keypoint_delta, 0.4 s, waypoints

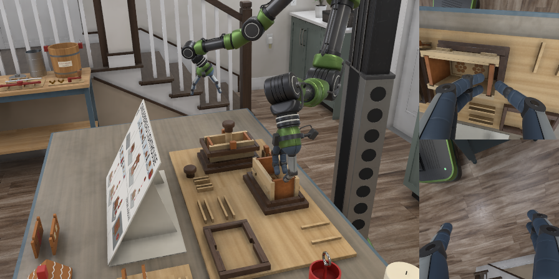R -46 714 2037, 0 100 0, -100 0 -2, 126, tips 0 -75 146, 12 74 147, -12 74 147. L 183 581 958, -4 99 13, 24 14 -96, 18, tips 0 18 145, 12 -17 146, -12 -17 146. Base. Camera 699, -2 44 90, 100 4 0

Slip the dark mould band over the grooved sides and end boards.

R500500500 L500491501501500495499498504t500501501i500500500m500500500 B500500500
